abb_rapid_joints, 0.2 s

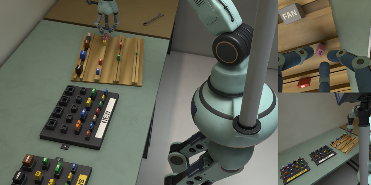R joints 29 39 80 5 54 97, 499 -285 67, 1 0 -100, -62 -78 0, 21, tips 0 -28 146, 12 7 146, -11 7 146. Torso joints 273. Base. Camera 150 1034 864, 10 -75 -65, -98 -19 7
MoveAbsJ [29.2,38.8,80.4,5.1,53.7,96.6], vmax, fine, tool0;
g_MoveTo 20.9;
Set_thumb [0.0,-28.5,146.4];
Set_index [11.8,6.8,146.3];
Set_middle [-11.5,6.6,146.4];
Set_torso [273.1];
Set_base [0.0,0.0,0.0];

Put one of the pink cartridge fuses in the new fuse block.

MoveAbsJ [29.2,38.8,80.7,5.1,53.4,96.5], vmax, fine, tool0;
g_MoveTo 21.7;
Set_index [11.8,6.9,146.1];
Set_middle [-11.7,6.7,146.3];
Set_base [-0.1,-0.1,0.0];
